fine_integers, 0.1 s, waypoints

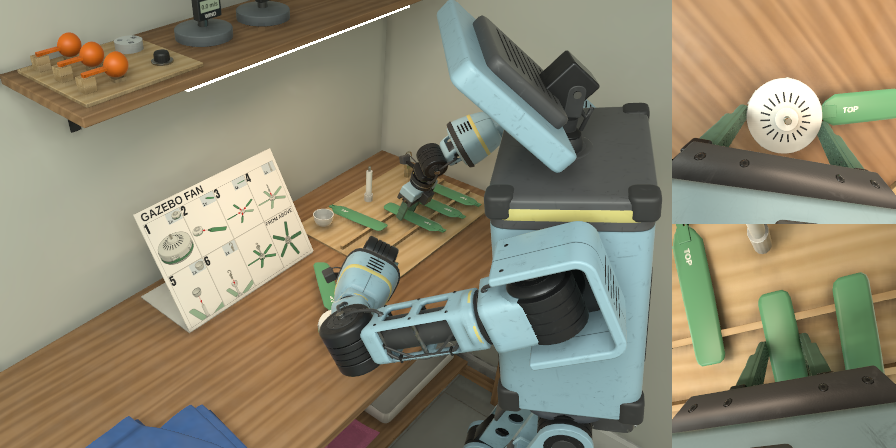R 380 -546 29, 31 -15 -94, -41 -91 1, 44. L 411 -40 36, 33 7 -94, 20 -98 0, 97. Base. Camera 81 1058 1098, 25 -79 -57, -95 -31 0
38004,-54568,2913,29477,-6335,5186,4420,41126,-4042,3557,-30470,-3092,-5330,9747,0,0,0

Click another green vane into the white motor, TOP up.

38004,-54568,4913,29596,-6253,5132,3421,41065,-3851,3757,-30650,-2168,-5362,8749,-9,-25,-3
